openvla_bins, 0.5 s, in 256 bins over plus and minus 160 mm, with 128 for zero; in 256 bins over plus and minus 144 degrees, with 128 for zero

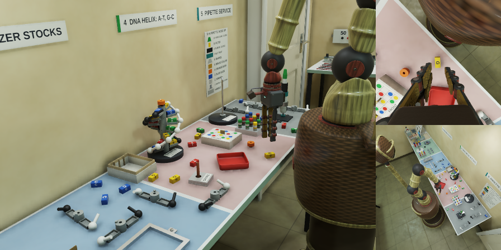R 315 35 1285, 5 93 35, 22 33 -92, 32. Base. Camera 603, -5 -93 -35

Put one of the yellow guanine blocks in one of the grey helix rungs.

130 154 138 128 128 128 61 128 128 128
